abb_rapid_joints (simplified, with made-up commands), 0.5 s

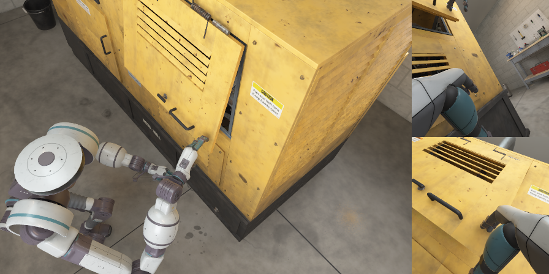R joints 93 14 -36 118 51 -52 9, 711 194 1038, 38 70 -60, 26 55 80, 119, tips 21 -14 152, 30 125 155, 6 127 155. L joints 3 28 4 120 11 5 18, 552 295 495, 73 -21 -65, -66 6 -75, 84, tips 22 14 152, 21 -126 154, 8 -54 93. Torso joints 203. Camera 771 -579 2274, -2 57 -82, 100 9 4
T_ROB_R: MoveAbsJ [93.1,13.9,-35.7,118.3,50.9,-52.0,8.5], v10, fine, tool0;
T_ROB_R: g_MoveTo 119.0;
T_ROB_R: Set_thumb [21.5,-13.9,151.8];
T_ROB_R: Set_index [29.7,124.8,155.1];
T_ROB_R: Set_middle [5.5,127.0,154.7];
T_ROB_L: MoveAbsJ [3.1,27.7,3.5,119.9,11.5,4.6,18.4], v10, fine, tool0;
T_ROB_L: g_MoveTo 83.6;
T_ROB_L: Set_thumb [21.6,13.9,151.8];
T_ROB_L: Set_index [21.5,-125.7,154.0];
T_ROB_L: Set_middle [8.2,-54.4,93.0];
Set_torso [202.6];

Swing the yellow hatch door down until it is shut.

T_ROB_R: MoveAbsJ [99.3,12.0,-44.8,106.3,48.2,-41.4,10.4], v200, fine, tool0;
T_ROB_R: g_MoveTo 118.9;
T_ROB_R: Set_thumb [21.2,-13.5,151.9];
T_ROB_R: Set_index [30.2,128.9,153.5];
T_ROB_R: Set_middle [5.0,129.9,155.0];
T_ROB_L: MoveAbsJ [3.2,27.8,3.5,119.9,11.5,4.7,18.5], v10, fine, tool0;
T_ROB_L: g_MoveTo 83.8;
T_ROB_L: Set_thumb [21.6,13.4,151.7];
T_ROB_L: Set_index [21.4,-128.7,153.1];
T_ROB_L: Set_middle [8.1,-54.4,93.1];
